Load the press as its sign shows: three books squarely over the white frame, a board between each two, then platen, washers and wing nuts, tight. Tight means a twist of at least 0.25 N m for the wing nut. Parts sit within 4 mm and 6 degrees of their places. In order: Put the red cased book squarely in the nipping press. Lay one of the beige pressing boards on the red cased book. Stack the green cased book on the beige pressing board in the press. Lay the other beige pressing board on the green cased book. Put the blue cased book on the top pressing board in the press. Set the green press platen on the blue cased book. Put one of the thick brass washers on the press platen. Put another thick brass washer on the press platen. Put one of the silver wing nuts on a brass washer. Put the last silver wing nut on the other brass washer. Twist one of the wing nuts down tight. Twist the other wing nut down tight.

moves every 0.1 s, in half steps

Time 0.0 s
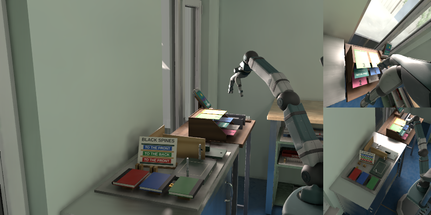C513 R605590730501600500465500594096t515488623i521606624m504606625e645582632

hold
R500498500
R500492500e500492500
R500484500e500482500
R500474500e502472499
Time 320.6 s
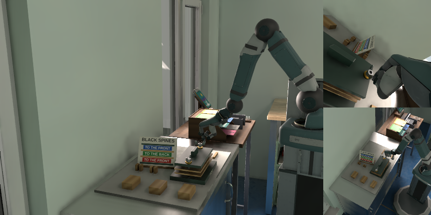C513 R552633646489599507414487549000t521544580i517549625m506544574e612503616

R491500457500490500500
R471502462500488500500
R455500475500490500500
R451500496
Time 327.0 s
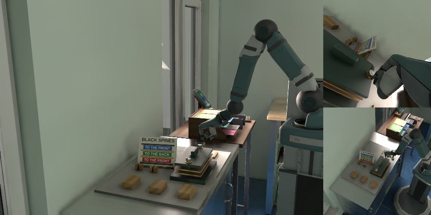C513 R552635645488599507414487549000t521544580i516555626m506544574e610504616

Ri502487496
Ri503485495
R503500491i502489496
R507498505500502500500i501492497
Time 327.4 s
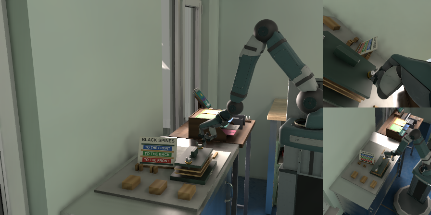C513 R552635644489599506413487548000t521544580i518543623m506544574e610504615

R508496513500504500500i501493497
R508496513500504500500i501496498
R503500506i500501501
R496502490500498500500i499502501
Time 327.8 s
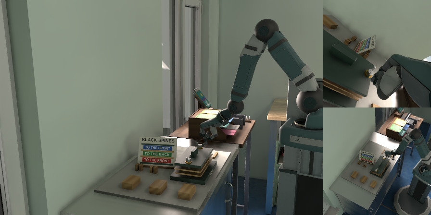C513 R553635645489599507414487550000t521543581i519543623m506544574e611503616

R493504481500496500500i499503501
R495502485500496500500
Ri499504501
hold
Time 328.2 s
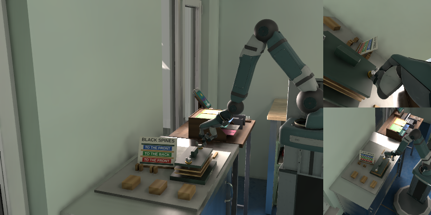C513 R552635643488599506413487548000t521544580i518545623m506544574e610503615

R498500498i499504501
R495500497i499504502
R489502494500498500500i499505502
R482502491500496500500i499505502
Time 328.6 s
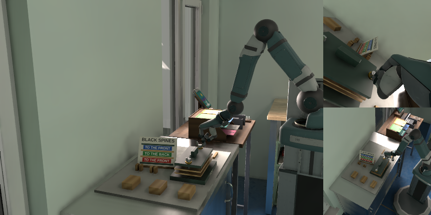C513 R551635642488599506413487547000t521544580i517546624m506544574e610503615

R485502492i499503501
hold
hold
R493500497500498500500i499505502
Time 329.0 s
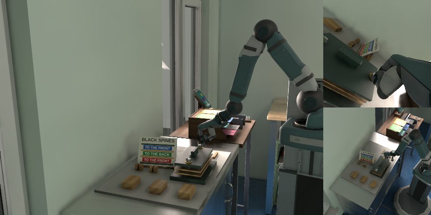C513 R550635642488599506413487547000t521544580i518545623m506544574e609504614

R489500496i499506502
R485500494500498500500i499506502
R483500493500498500500i499507502
hold
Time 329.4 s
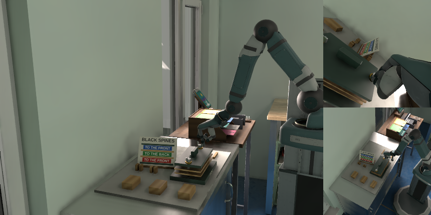C513 R550635642489599505412488546000t521544580i518545623m506544574e609504614

hold
Ri499507502
Ri499507502
Ri499508502
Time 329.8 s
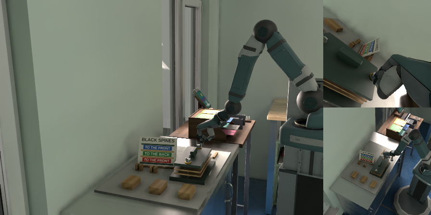C513 R549635641489599506412488546000t521544580i517546624m506544574e609504614

R498492498i499508502
R506480501500502500500
R511454504i499509502
R509422505i499508502
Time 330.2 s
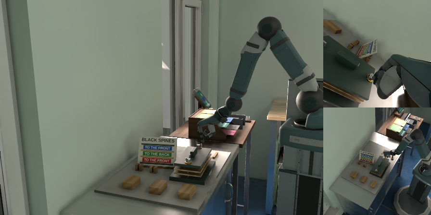C513 R550629642489599506412488547000t521544580i517550625m506544574e613501612

R505400503500500502500i500501500
R502390500i500498499
R500390500500500500500
R500394500
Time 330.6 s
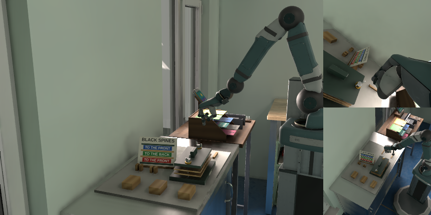C513 R551607642488599506413487547000t521544580i518546624m506544574e631491603

R500412500i500502501
R500436498i500502501
R498460498
R498482500
